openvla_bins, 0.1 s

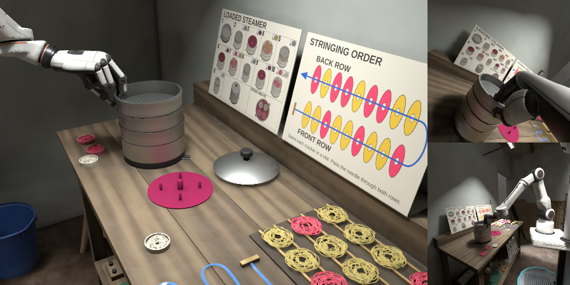R -286 -129 1188, 44 78 45, 89 -42 -15, 1, tips 21 56 176, 34 77 178, 9 79 178, -15 61 80, -31 60 72. Base. Camera 613, -1 -89 -45

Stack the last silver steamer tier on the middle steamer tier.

128 128 128 128 128 128 0 127 123 129 129 131 129 128 131 129 128 128 128 128 128 128 128 128 128
